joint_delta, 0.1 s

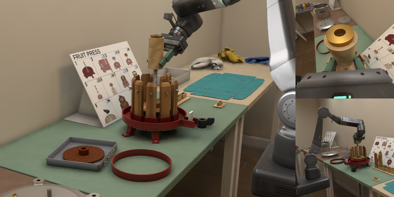R joints 18 28 76 53 81 80, 568 -18 258, 26 75 -61, 95 -32 0, 50. Torso joints 378. Base. Camera -51 1274 542, 43 -86 -28, -89 -45 2

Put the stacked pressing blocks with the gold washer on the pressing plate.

R501513514504485477490 B500500500
